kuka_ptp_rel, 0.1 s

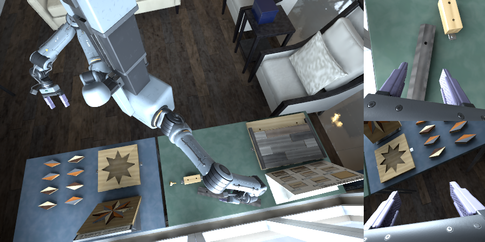R joints 49 134 -50 131 -40 44 -89, 294 -436 342, 35 45 -82, 56 -80 -20, 94. L joints 129 61 106 84 69 38 -114, 128 649 100, 21 -45 -87, -91 -41 0, 63. Torso joints 433. Base. Camera 301 523 1331, -31 -26 -91, -58 82 -4

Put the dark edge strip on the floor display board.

R: PTP_REL {A1 0.03, A2 0.02, A3 -0.01, A4 0.05, A5 0.00, A6 0.00, A7 0.03}
L: PTP_REL {A1 -0.03, A2 1.16, A3 0.52, A4 -1.53, A5 -0.28, A6 0.48, A7 0.31}
